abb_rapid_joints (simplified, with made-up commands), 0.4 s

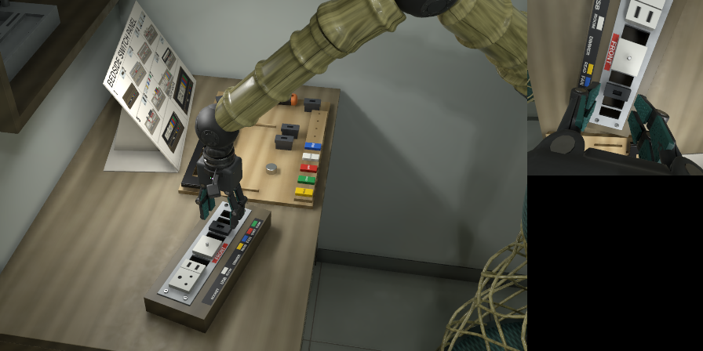R joints 131 -10 -24 100 37 -42 96, 759 -339 876, 0 0 -100, 71 -70 0, 58. Torso joints 583. Base. Camera 1052 650 1868, -28 -70 -65, -93 36 0
MoveAbsJ [131.2,-10.4,-23.5,100.0,37.4,-41.9,96.3], v10, fine, tool0;
g_MoveTo 58.2;
Set_torso [583.3];
Set_base [0.0,0.0,0.0];

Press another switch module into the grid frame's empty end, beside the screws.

MoveAbsJ [134.9,-4.3,-24.9,107.2,35.0,-36.7,86.8], v300, fine, tool0;
